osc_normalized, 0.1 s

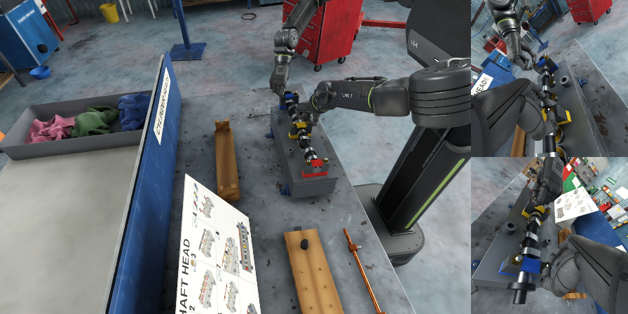R 500 -177 182, 0 -2 -100, 41 91 -2, 2, tips 16 28 90, 15 49 91, 5 36 56, -8 34 51, -17 33 46. L 444 1 179, -2 1 -100, -33 95 2, 2, tips 13 -28 90, 16 -50 91, 5 -37 56, -8 -34 51, -17 -33 46. Base. Camera 710 673 773, 0 -68 -73, -99 9 -9

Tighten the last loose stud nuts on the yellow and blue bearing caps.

[-0.005, -0.003, 0.000, 0.001, 0.006, -0.194, 1.00, -0.002, -0.019, 0.005, -0.003, 0.013, 0.007, 0.000, 0.000, -0.007, 0.001, -0.001, -0.008, 0.000, 0.000, 0.000, -0.003, -0.005, -0.001, 0.002, -0.001, -0.197, 1.00, 0.000, 0.019, 0.012, -0.006, -0.015, 0.013, 0.000, 0.000, 0.000, 0.000, 0.000, 0.000, -0.002, 0.000, -0.007, 0.000, 0.000, 0.000]
